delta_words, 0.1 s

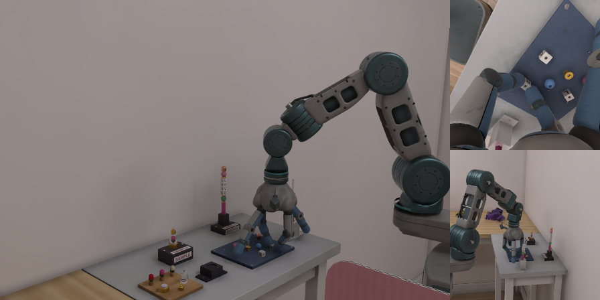R 129 495 1215, 0 100 1, -62 0 78, 8, tips 0 -14 158, 117 0 144, 0 14 158, -117 0 144. Camera 521, 0 21 98, 100 -1 0

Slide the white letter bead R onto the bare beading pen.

R down 1 close 8t500503499i496500503m500494498r504500503
